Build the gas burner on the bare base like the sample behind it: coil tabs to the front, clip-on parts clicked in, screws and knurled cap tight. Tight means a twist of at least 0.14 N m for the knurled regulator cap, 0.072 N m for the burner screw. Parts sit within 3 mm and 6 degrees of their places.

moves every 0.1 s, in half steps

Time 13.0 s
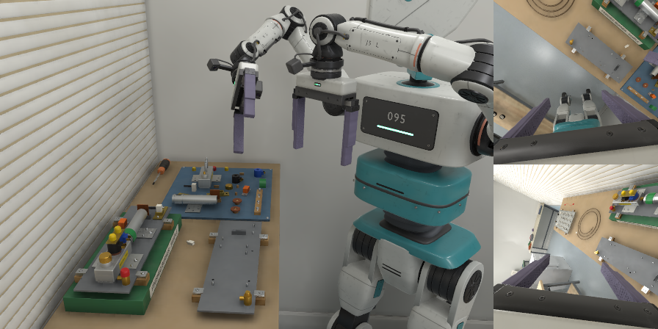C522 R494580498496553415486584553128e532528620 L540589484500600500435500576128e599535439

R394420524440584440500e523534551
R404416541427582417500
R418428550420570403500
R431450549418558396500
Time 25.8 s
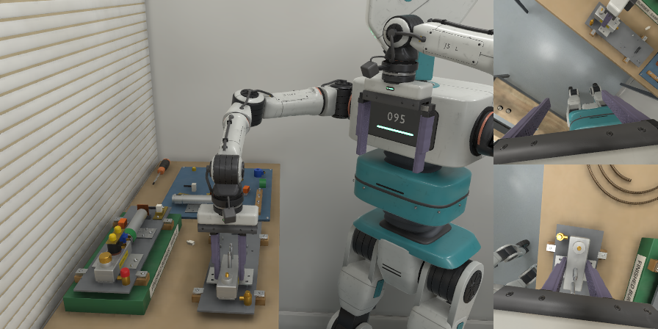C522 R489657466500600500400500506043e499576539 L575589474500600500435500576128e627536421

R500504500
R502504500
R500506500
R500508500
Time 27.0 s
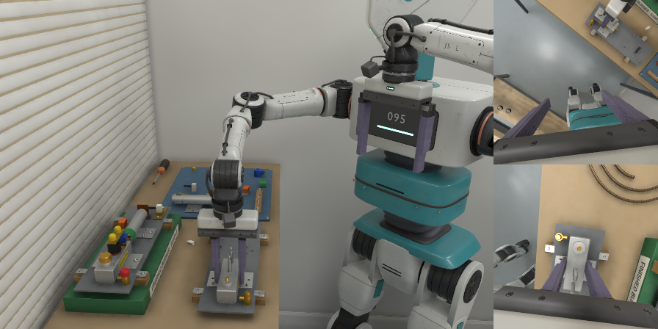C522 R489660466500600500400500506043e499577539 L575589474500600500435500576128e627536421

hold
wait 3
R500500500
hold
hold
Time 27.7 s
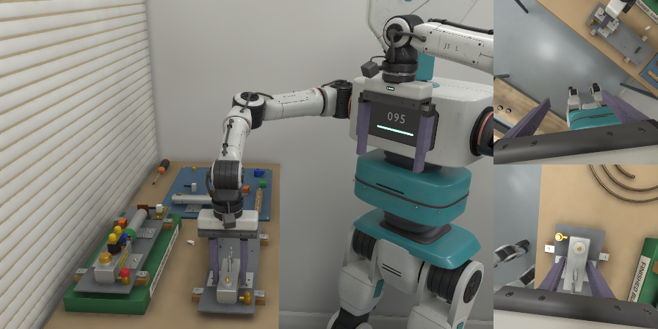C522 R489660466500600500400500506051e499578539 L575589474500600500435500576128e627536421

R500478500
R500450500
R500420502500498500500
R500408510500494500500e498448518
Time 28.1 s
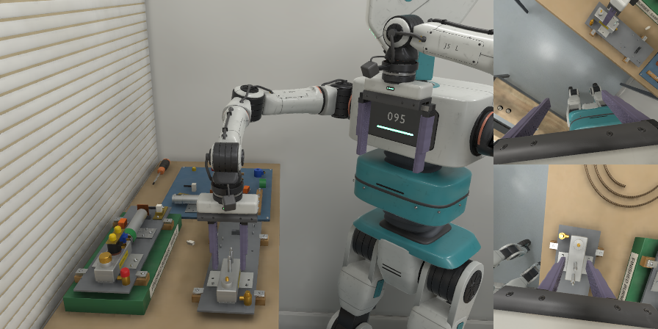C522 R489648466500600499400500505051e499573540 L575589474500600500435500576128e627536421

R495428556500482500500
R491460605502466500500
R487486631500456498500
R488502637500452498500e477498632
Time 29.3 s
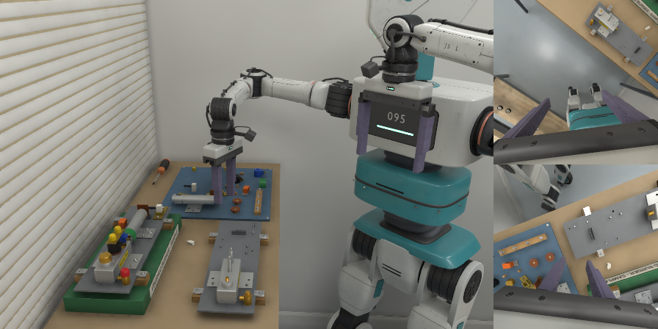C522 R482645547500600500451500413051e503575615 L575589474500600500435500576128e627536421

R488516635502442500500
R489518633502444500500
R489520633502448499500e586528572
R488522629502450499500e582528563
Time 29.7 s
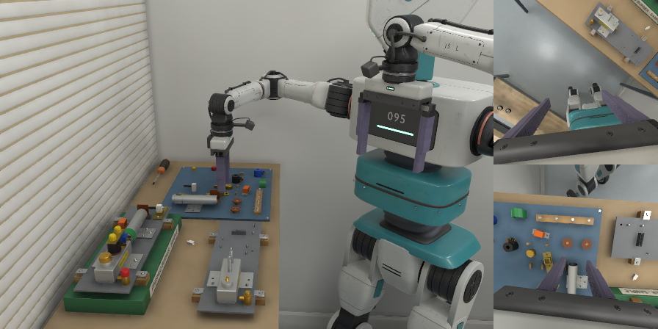C522 R479649576500600500490500401051e521581635 L575589474500600500435500576128e627536421

R489526613500458500500e571524546
R492528595502466500500e556516532
R494530567502476500500
R496530542502484500500
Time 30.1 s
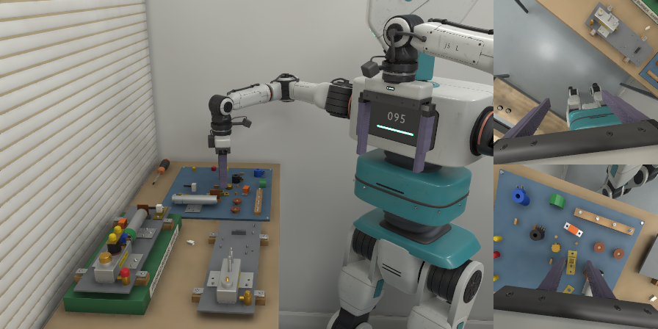C522 R478656594500600500512500401051e534585643 L575589474500600500435500576128e627536421

R497526520502490500500
R499520506
R500512500500500500500
R500506500
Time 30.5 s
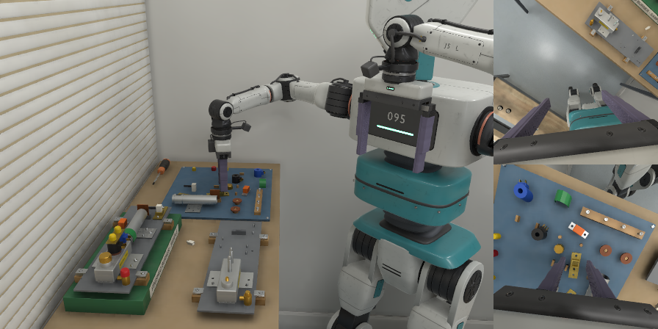C522 R477660596500600500515500401051e535585643 L575589474500600500435500576128e627536421

hold
hold
hold
R500510500500500500479
R498520501
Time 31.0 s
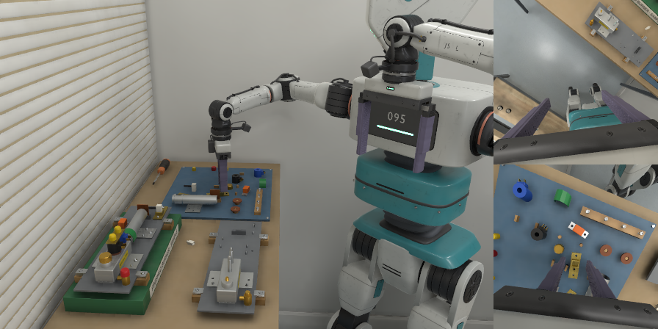C522 R477660596500600500515500401051e535584643 L575589474500600500435500576128e627536421

R498524501
R500520500
R500514500
R500508498
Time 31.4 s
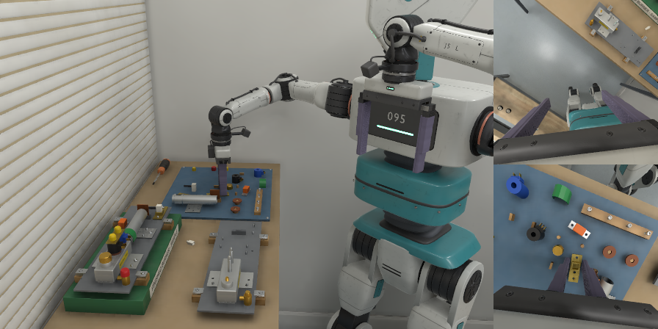C522 R477665596500600500515500401030e534584643 L575589474500600500435500576128e627536421

hold
R500502500
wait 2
R500500500500500500469
hold
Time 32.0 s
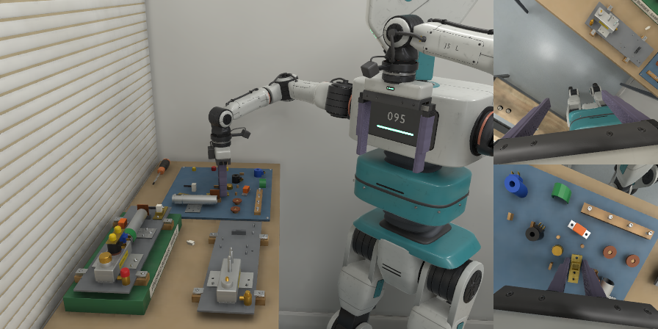C522 R477665596500600500515500401030e534584643 L575589474500600500435500576128e627536421

hold
hold
hold
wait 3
R500478500
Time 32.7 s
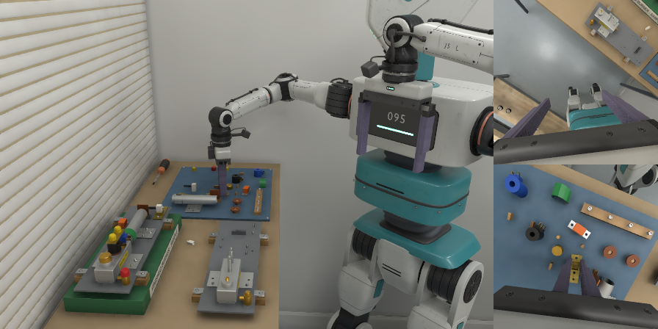C522 R477665596500600500515500401020e534584643 L575589474500600500435500576128e627536421

R502452499500502500500
R505430487500512500500e507508504
R511422470500524500500e495510497
R525440432500548500500
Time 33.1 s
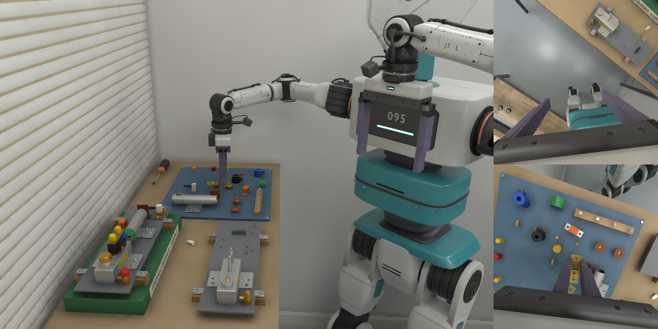C522 R478652593500600500506500400020e534585643 L575589474500600500435500576128e627535421

R537468398500570500500
R542488385500582500500
R544496385499586498500
R543500389499588498500
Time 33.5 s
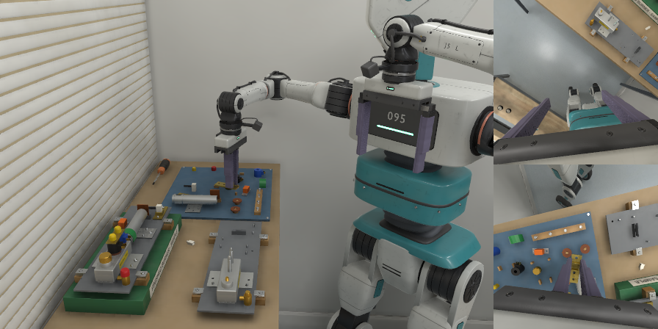C522 R487647569500600501451500413020e522581636 L575589474500600500435500576128e627535421

R542502393498588500500
R541504390498588500500
R542506387498590500500
R541510390498584500500e434474406
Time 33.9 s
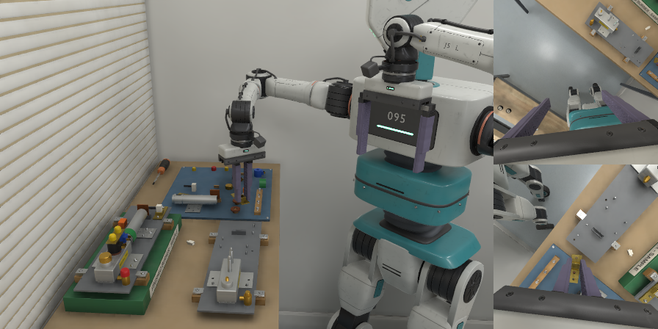C522 R496648546500600501408500461020e506576620 L575589474500600500435500576128e627535421

R537516404498570500500
R528520425498554500500
R518528451498538500500
R508530473500524500500
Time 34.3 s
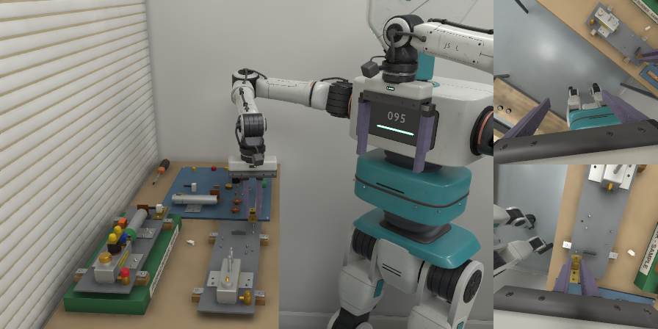C522 R503653529500600500400500501020e497574603 L575589474500600500435500576128e627535421

R502524490500512500500
R500516498
R498510500
hold
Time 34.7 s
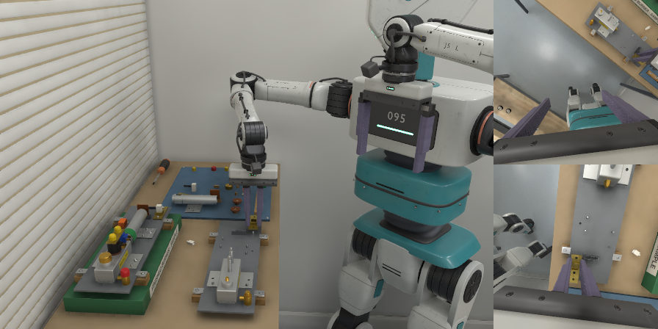C522 R503657527500600500400500507020e496575601 L575589474500600500435500576128e627535421

hold
hold
R500504502
R500510502
R500510502
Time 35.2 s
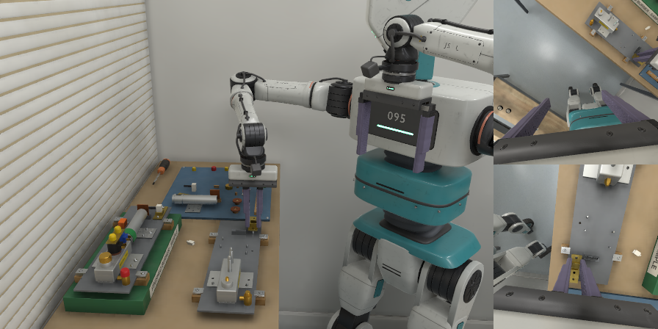C522 R503658528500600500400500507020e496575601 L575589474500600500435500576128e627535421

R500508500
R500508500
R500508500
R500508500
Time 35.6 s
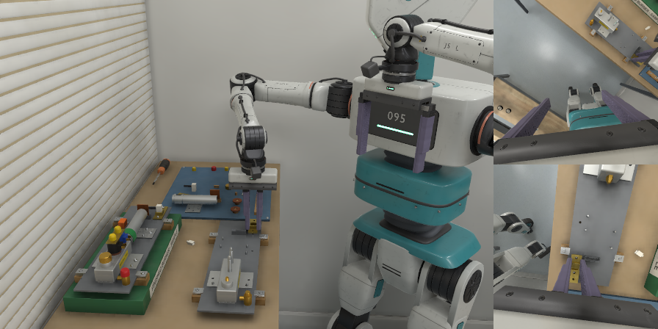C522 R503660528500600500400500507020e496576600 L575589474500600500435500576128e627535421

R500510500
R500512500
R500514500
R500516500
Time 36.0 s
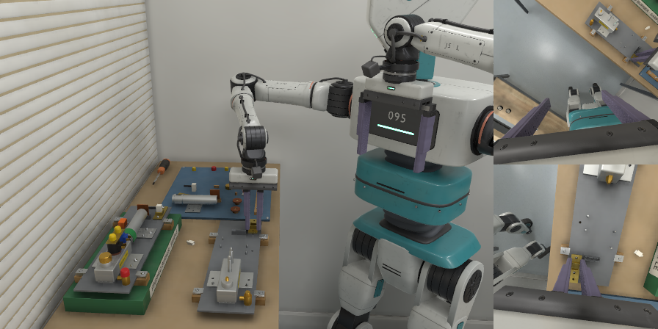C522 R503660528499600500400499507020e496576601 L575589474500600500435500576128e627535421

hold
hold
R500504500
R500496500
R500494500
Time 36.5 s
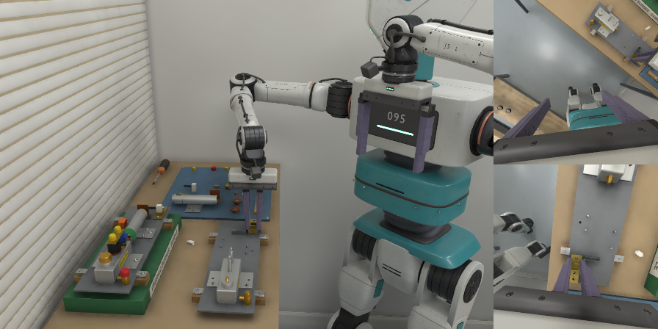C522 R503660528500600500400500507020e496576600 L575589474500600500435500576128e627535421

hold
hold
hold
hold
R502500499
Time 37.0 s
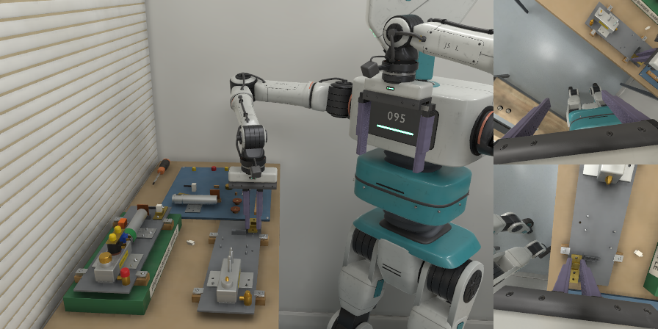C522 R503660528500600500400500507020e496576601 L575589474500600500435500576128e627535421

R502504499498498501500
R500508500
R500508502500500500500
R500510500
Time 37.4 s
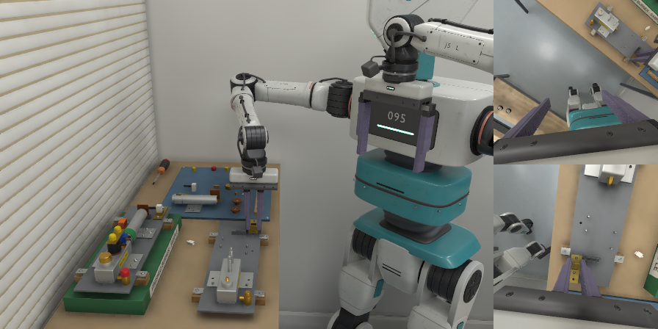C522 R503660527499600499400499506020e496576601 L575589474500600500435500576128e627535421

R500512500
R500514500
hold
hold
R500504502
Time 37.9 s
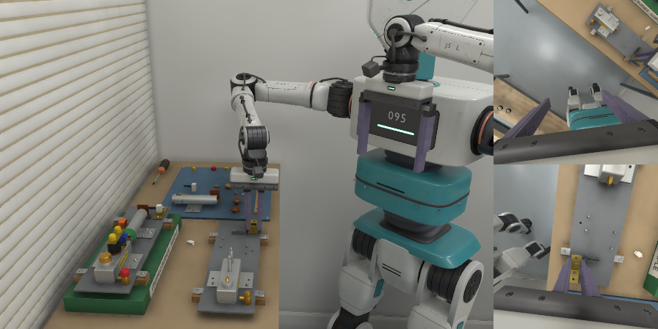C522 R503660527498600499400498506019e496576601 L575589474500600500435500576128e627535421

R500496502
R500494500
hold
hold
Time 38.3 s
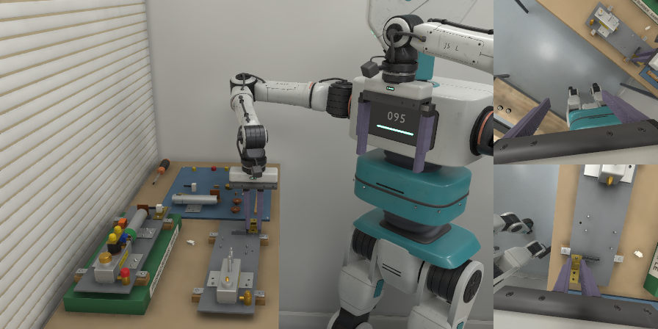C522 R503660528500600500400500506020e496576601 L575589474500600500435500576128e627535421

hold
hold
R498500500500500498500
R498504500
R500508500e499492496
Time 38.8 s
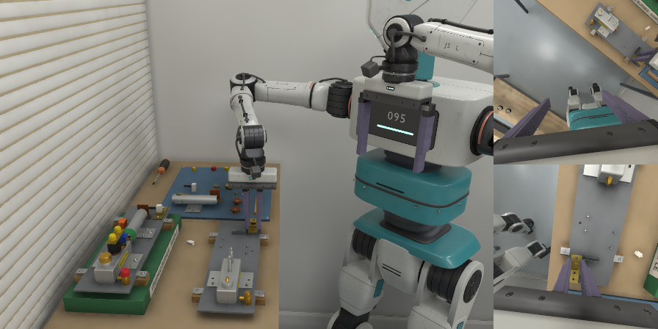C522 R503660527501600500400501506020e496576601 L575589474500600500435500576128e627535421

R500508500e499496496
R500510500
R500512500
R500514500
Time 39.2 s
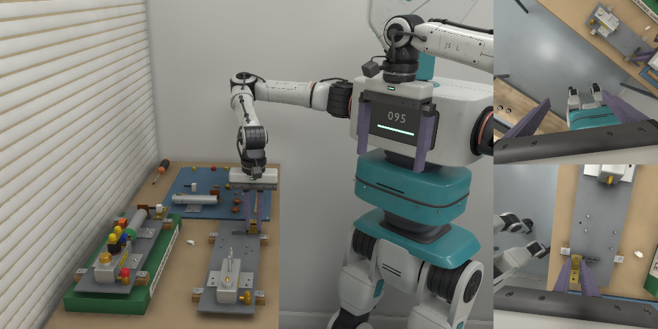C522 R503660527499600500400500506019e496576600 L575589474500600500435500576128e627535421

hold
hold
R500504500
R500496500
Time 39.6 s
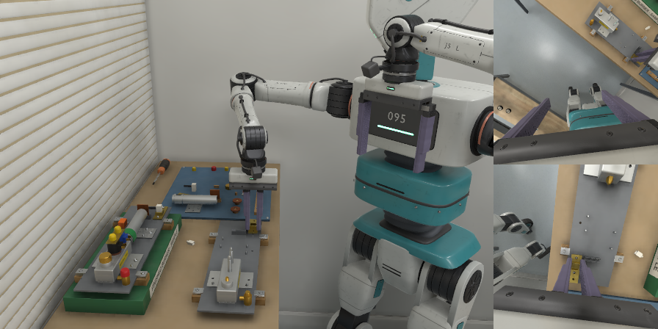C522 R503660527500600500400500506020e496576600 L575589474500600500435500576128e627536421

R500494500
hold
hold
hold
R502500500
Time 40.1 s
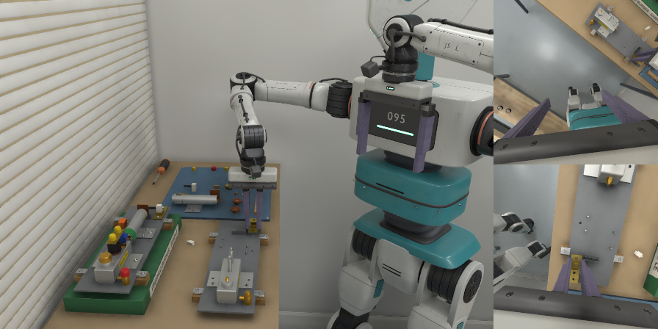C522 R503660527501600500400501506020e496576601 L575589474500600500435500576128e627535421

R503500503501502502500
R501504502
R500506500
R500508500
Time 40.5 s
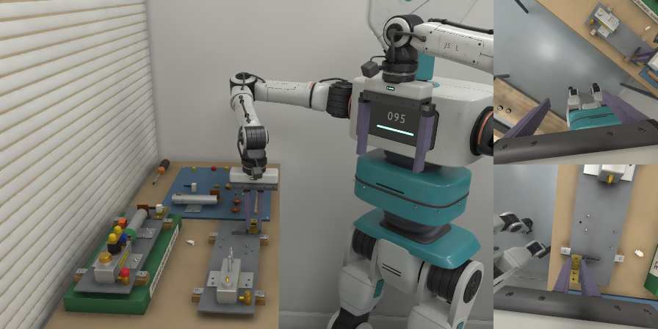C522 R503660528499600500400499507020e496576600 L575589474500600500435500576128e627535421

R500510500
R500512500
R500514500
hold
hold
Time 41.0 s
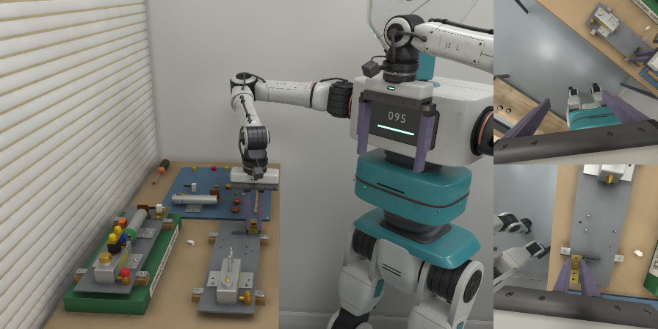C522 R503660528498600500400498507020e496576600 L575589474500600500435500576128e627535421

R500504500
R500496500
R500494500
hold
